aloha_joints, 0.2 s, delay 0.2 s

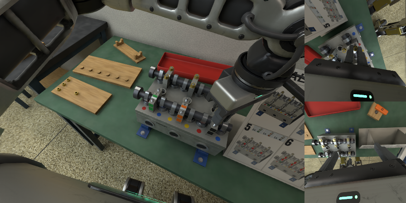R joints 128 33 -108 82 -60 99 -134, 468 -178 359, 0 0 -100, 0 -100 0, 110. L joints 103 -3 -93 99 -78 85 139, 305 -96 195, 0 0 -100, -62 79 0, 12. Torso joints 386. Base. Head 14 53. Camera 112 18 470, 58 15 -80, 25 -97 0
[1.800, -0.044, -1.621, 1.730, -1.353, 1.479, 2.423, 0.11, 2.233, 0.579, -1.885, 1.428, -1.043, 1.720, -2.342, 1.00, 0.386, 0.000, 0.000, 0.000, 0.252, 0.931]

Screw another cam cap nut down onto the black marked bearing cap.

[1.796, -0.043, -1.626, 1.734, -1.358, 1.474, 2.430, 0.00, 2.233, 0.580, -1.885, 1.428, -1.043, 1.720, -2.342, 1.00, 0.386, 0.000, 0.000, 0.000, 0.252, 0.931]
